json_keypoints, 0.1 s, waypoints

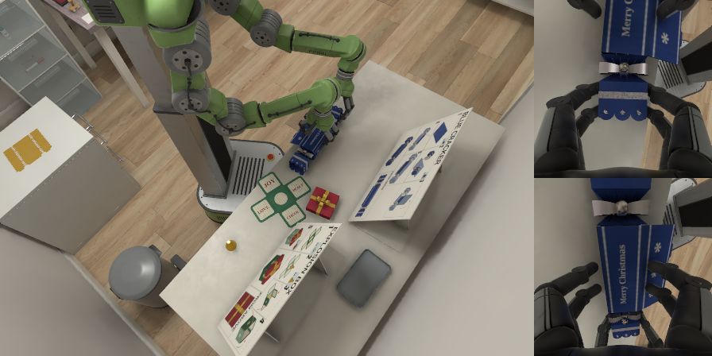R 401 -93 60, -7 3 -100, -90 43 7, 66, tips 18 -41 143, 18 41 142, -18 41 142, -18 -41 143. L 453 25 34, -15 -41 -90, -93 37 -1, 52, tips 19 34 146, 18 -34 146, -18 -34 146, -18 34 146. Base. Camera 424 -815 1183, -15 42 -90, 98 15 -9
{"right": {"points": [408.4, -96.8, 179.6, 439.5, -111.4, 56.7, 361.7, -74.2, 63.1], "thumb": [18.4, -41.0, 142.7], "index": [18.4, 41.4, 142.4], "middle": [-18.4, 41.1, 142.3], "ring": [-18.4, -41.2, 142.9]}, "left": {"points": [471.4, 74.8, 141.5, 419.5, 38.5, 33.4, 486.4, 11.7, 34.3], "thumb": [18.7, 34.0, 146.4], "index": [18.4, -34.1, 146.1], "middle": [-18.4, -34.1, 145.6], "ring": [-18.4, 33.9, 146.0]}, "base": [0.0, 0.0, 0.000]}

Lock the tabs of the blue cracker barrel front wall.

{"right": {"points": [378.2, -82.5, 165.0, 436.7, -110.3, 55.1, 360.3, -73.9, 39.0], "thumb": [18.4, -41.5, 142.7], "index": [18.4, 41.1, 142.4], "middle": [-18.4, 40.6, 142.4], "ring": [-18.4, -41.5, 142.9]}, "left": {"points": [484.6, 69.0, 143.5, 430.6, 34.1, 38.3, 483.8, 13.2, 33.5], "thumb": [18.7, 25.1, 144.7], "index": [17.4, -23.7, 144.4], "middle": [-18.4, -21.9, 144.4], "ring": [-18.4, 22.0, 144.5]}, "base": [-0.3, -0.1, 0.001]}
